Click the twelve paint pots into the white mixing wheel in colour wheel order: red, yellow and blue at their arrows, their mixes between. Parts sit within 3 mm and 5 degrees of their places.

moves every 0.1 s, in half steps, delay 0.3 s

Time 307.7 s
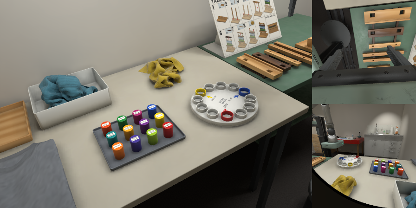C537 R633590487500600500451500587110e687492426

hold
B503500500
B511500500
B521500500
B532500500
B542500500
B550500500
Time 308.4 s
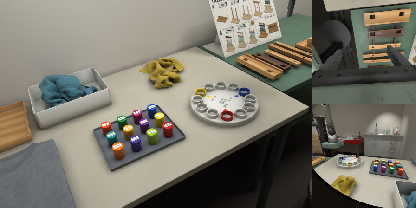C537 R630590486500600500451500587110e685492425

B556500500
B561500500
B564500500
B566500500
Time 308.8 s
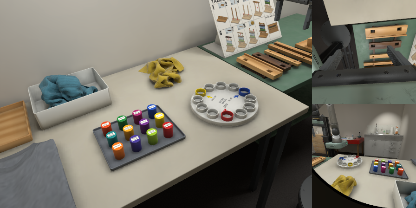C537 R613590476500600500451500587110e670492417

B565500500
B564500500
B560500500
B554500500
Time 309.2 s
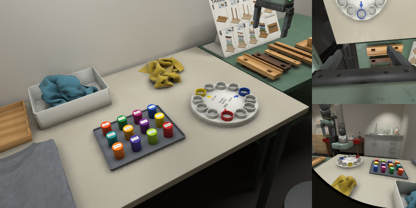C537 R588590462500600500451500587110e646492403

B547500500
B540500500
B530500500
B520500500
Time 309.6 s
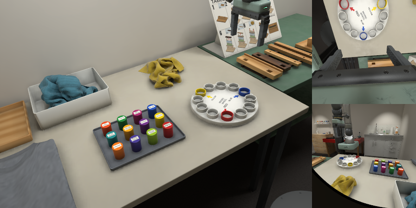C537 R566590450500600500451500587110e622492390

B509500500
hold
hold
R486504490500502500460 B501500500
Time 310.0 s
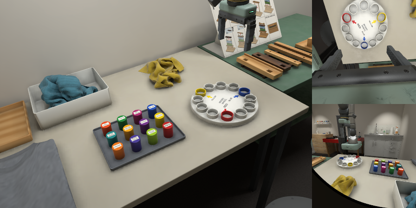C537 R555590444500600500451500587110e610492383

R467508479500506500460
R449514465500510500460
R437520458500514500480
R425526450500516500500
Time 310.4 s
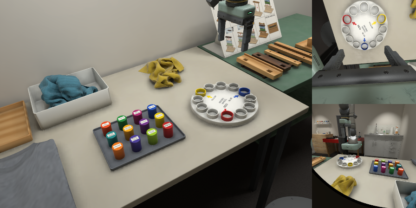C537 R553590443500600500453500588083e609492383

R421530448500516500500
R421532448500518500500
R421536448500518500500
R423542448500518502500
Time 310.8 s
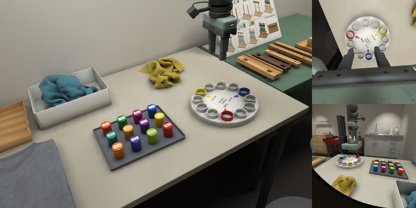C537 R539595433500600500462500593050e602494383

R425546448500518502500
R427550450500516500500
R427554452500516500500
R433560456500516502500
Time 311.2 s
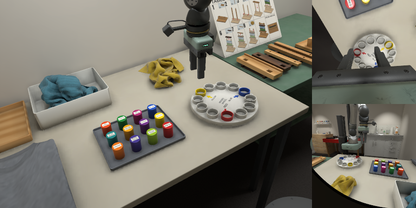C537 R521604422500600500476500597050e590498383

R439566460500516502500
R447570465500516500500
R455572471500516500500
R471564481500514502500
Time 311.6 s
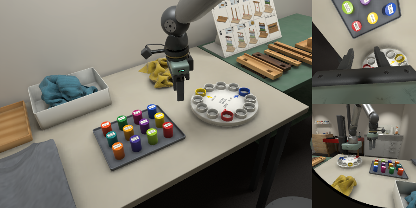C537 R506616411500600500488500599050e576506382

R484552490500510502500
R492534496
R498520498500504500500
R500508500
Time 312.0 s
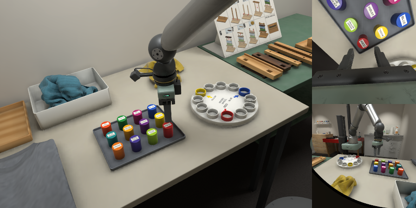C537 R498631406500600500499500600050e564515380

hold
R500500500
hold
hold
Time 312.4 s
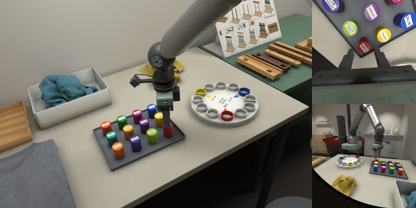C537 R497635405500600500502500600050e561518380

hold
R500516500
R502534500
R502542500
R500538500
R500530500
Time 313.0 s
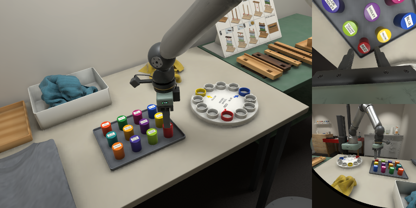C537 R497636405500600500502500600050e560518380

R498516500
R500506500
hold
hold
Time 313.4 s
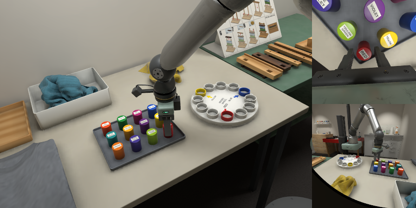C537 R497644405500600500502500600050e557522381

R500500500500500500460
R500500500500500500460
R500500500500500500460
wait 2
R500500500500500500460
R500500500500500500490
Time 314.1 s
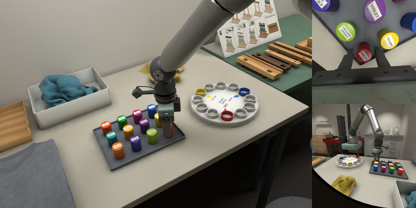C537 R497645405500600500502500600050e557523382

R500500500500500500490
R500496500500500500490
R500482500
R500464500
R502442500
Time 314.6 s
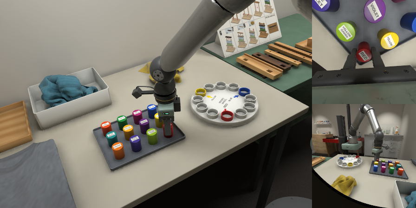C537 R497645405500600500502500600033e557523382

R508426502
R528424507
R552432513
R575452520500500500500
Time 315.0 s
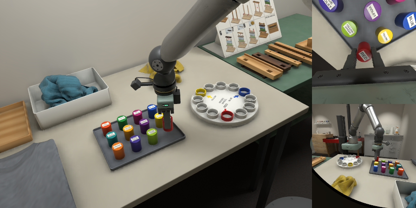C537 R497635405500600500502500600033e560519381

R587474524
R593490524
R595498524
R595502524
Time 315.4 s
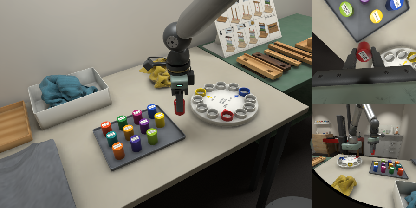C537 R510623409499600500502500600033e572508380

R595502524
R591504522
R583508520
R564516516
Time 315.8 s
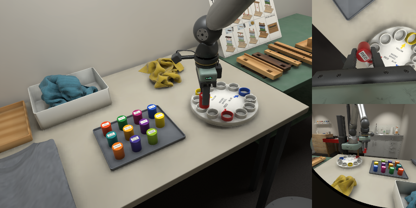C537 R531622414499600500502500600033e585500381

R546522513
R524520507
R510514502
R504508500
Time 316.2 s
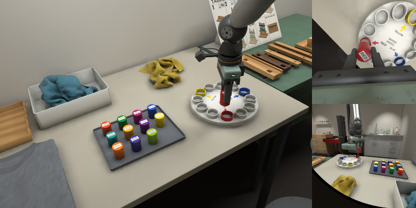C537 R547625418499600500502500600033e593497382

hold
hold
R498500500
R498504500
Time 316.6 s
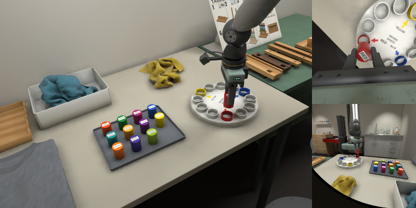C537 R550628418500600500502500600033e593497384

R498524500
R500546498
R500548498
R500538500
R500534500
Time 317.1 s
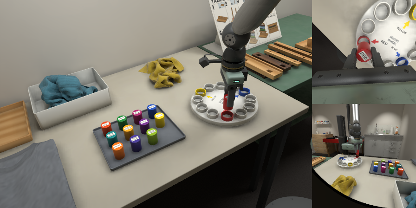C537 R549631418500600500502500600033e591498385

R500532500
R500528500
R500526500
R500528500
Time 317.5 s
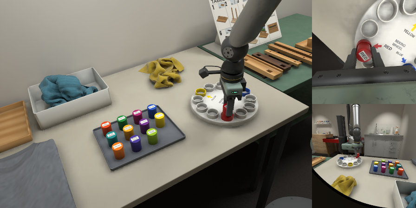C537 R549640418500600500502500600033e584502389

R500526500
R500512500
R500500500
R500496500
hold
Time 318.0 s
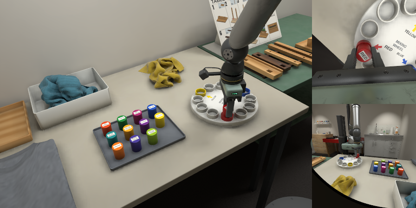C537 R549641418500600500502500600033e583503390

hold
R500496500500498500517
hold
R500498500500500500500
hold
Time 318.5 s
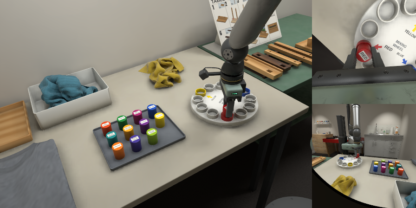C537 R549641418500600500501500600036e583503389

R500490500
R500470500
R484454500
R458446499
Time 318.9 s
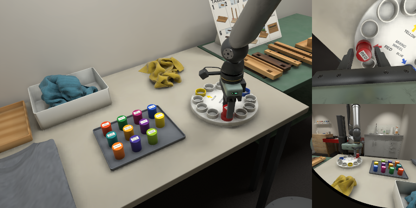C537 R549640418500600500501500600050e583503389

R430454500
R408474500
R392492501
R388498499
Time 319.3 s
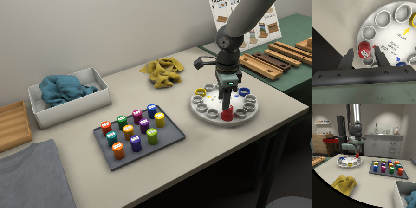C537 R543630418500600500501500600050e588500385

R388500499
R388502499
R392504501
R400510501
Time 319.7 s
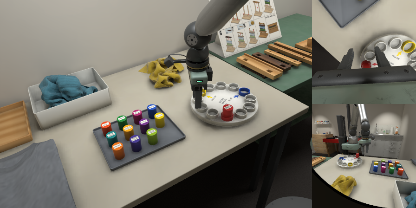C537 R520627418500600500501500600050e577505384

R416518500
R438528500
R462530499
R484526498
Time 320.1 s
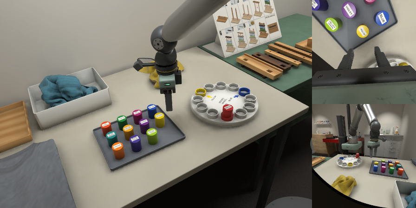C537 R497629419500600500501500600050e564516385

R496516500
hold
hold
hold
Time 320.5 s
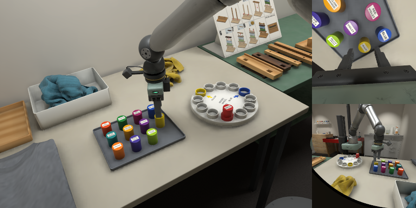C537 R490635418500600500501500600050e557524386

hold
R500516500
R502532502
R502540502
R500538500
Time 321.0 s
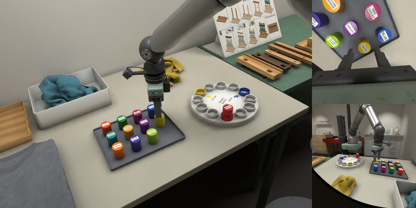C537 R490635419500600500501500600050e557524386

R500528498
R500516500
hold
R500502500
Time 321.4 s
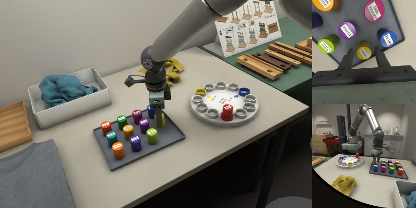C537 R490644419500600500501500600050e554528388

R500500500500500500460
R500500500500500500460
R500500500500500500460
R500500500500500500490
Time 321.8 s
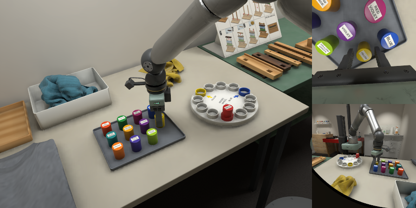C537 R490645419500600500501500600050e553529388

R500498500500500500490
R500482500500500500490
R500462500
R502440502
R506424506
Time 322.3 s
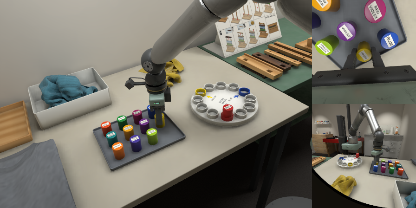C537 R490645419500600500501500600033e553529388

R525422521
R543432541
R559456556
R570478564
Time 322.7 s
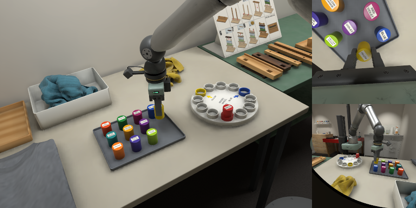C537 R491633419500600500501500600033e558523387

R574492568
R574498568
R574502568
R574500568
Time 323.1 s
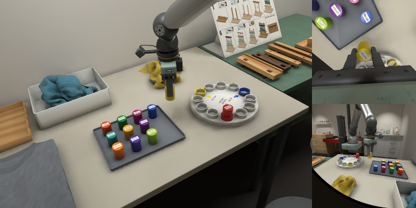C537 R503622430500600500501500600033e568514390

R572504566500502498500
R564508558
R549516547
R537520533
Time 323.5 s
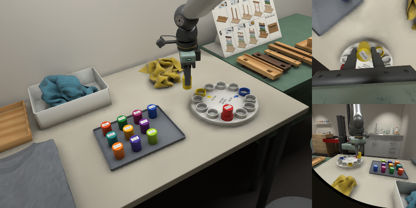C537 R519622445499600500501500600033e575511397

R521522519
R508516508
R502508502
R500502500
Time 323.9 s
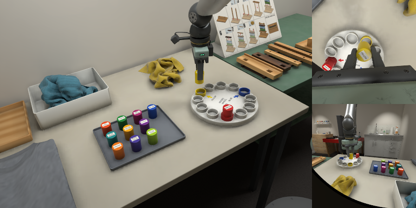C537 R531625456500600500502500600033e578511403

hold
hold
R498524500
R498546500
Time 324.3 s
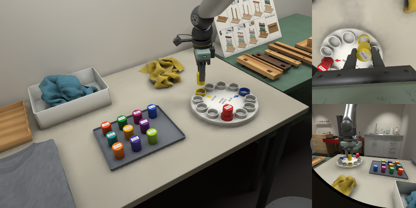C537 R532628457500600500502500600033e578512404

R498548500
R500538500
R500534500
R500532500
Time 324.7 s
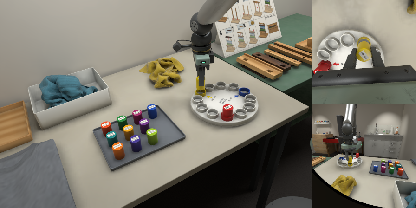C537 R531634457501600500502500600033e576514405

R500528498
R500528498
hold
hold
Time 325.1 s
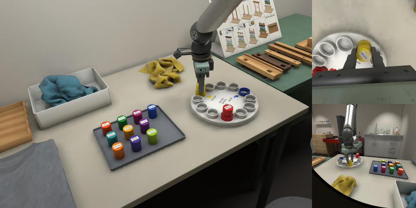C537 R532640457500600500502500600033e573518408

R500512500
R500500500
R500496498
hold
hold
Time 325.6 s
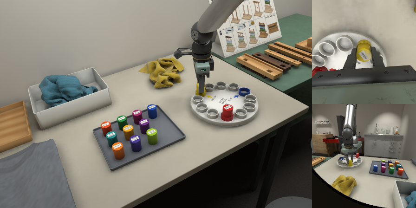C537 R532640457500600500502500600033e573518408

R498496500500500500517
hold
hold
hold
R502490500
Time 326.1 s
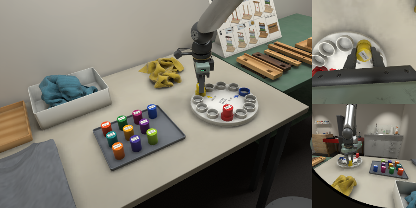C537 R532640457500600500502500600035e573518408

R502474500
R490458494
R468446483
R445452471
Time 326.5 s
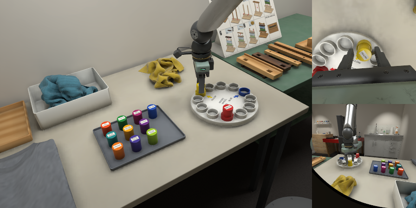C537 R531639457500600500502500600050e574517408

R423470460
R411490454
R407498452
R409500452
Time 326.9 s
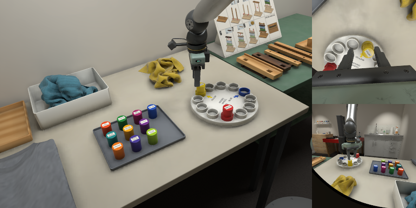C537 R525629453500600500502500600050e574514403

R407500452
R411504452
R417512456
R431520464
